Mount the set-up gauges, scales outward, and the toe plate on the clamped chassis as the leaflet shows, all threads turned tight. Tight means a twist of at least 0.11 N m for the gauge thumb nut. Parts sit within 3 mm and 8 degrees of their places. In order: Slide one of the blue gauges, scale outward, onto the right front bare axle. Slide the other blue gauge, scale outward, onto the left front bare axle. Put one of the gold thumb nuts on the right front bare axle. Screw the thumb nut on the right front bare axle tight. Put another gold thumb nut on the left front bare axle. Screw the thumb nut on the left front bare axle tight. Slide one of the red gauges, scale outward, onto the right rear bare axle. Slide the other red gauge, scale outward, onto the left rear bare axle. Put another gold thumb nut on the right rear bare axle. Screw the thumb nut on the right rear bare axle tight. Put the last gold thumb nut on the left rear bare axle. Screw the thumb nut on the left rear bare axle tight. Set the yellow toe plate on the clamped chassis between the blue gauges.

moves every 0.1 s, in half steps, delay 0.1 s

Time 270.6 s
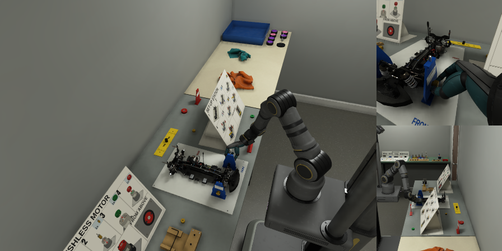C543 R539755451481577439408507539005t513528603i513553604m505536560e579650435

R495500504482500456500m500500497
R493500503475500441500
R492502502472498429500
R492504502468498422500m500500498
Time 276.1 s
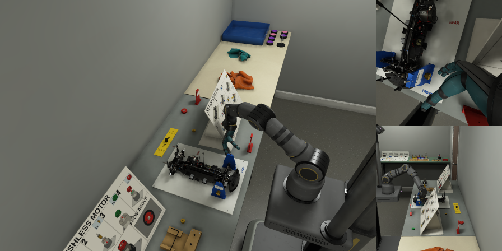C543 R543745460535546418446581522073t512495604i518578605m503582605e563662431

R547400540527488558500t500506499i500487500m500488500
R559422550526488561500t500504498i500489500m500488500
R568450561526488561500t500508499i500495500m500489500
R578480572522486562500t500510500i500497500m500495500
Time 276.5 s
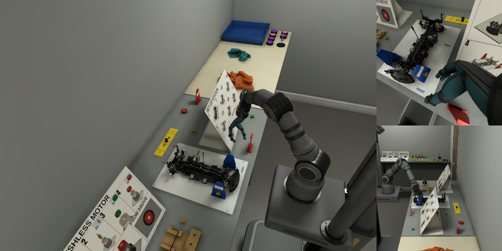C543 R552728469517570431417548528045t513506605i518562605m503566605e578646429

R584500576522486561500t500511500m500496500
R583524574520486561500t500504500i500495500
R575542567519488560500i500499500
R559546552516490548500t500501500
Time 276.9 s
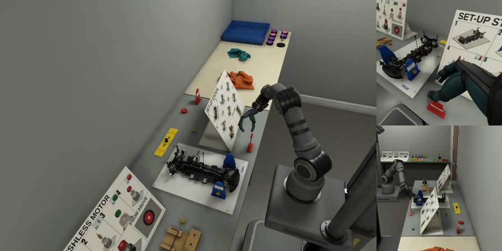C543 R564728481496580440404515525032t513516605i518559605m503561605e585649438

R541536536512494534500t501510498i500496499m500497499
R520520519507496519500t500502500i500501500m500499500
R508508507t500501500
hold
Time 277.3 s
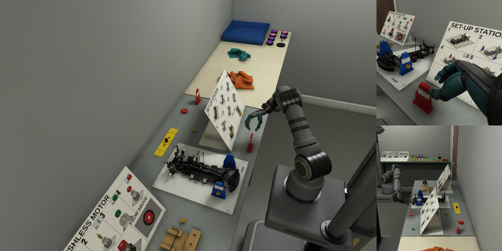C543 R573735489479581446403488521026t513520604i518558605m503559605e593659448

Rm500501500
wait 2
R499502498500504500500
R500504496500510500500
R502508490500518500500
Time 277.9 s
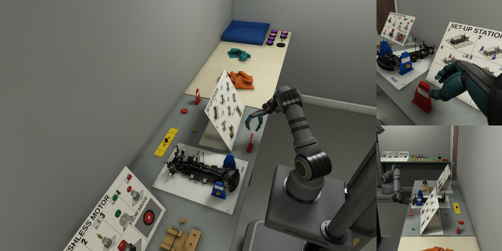C543 R573735489478581446403488522028t513519604i518560605m503560605e593658448

R502510486497524499500
R503514483497526499500
R500518482500522500500
R496522482500514500500
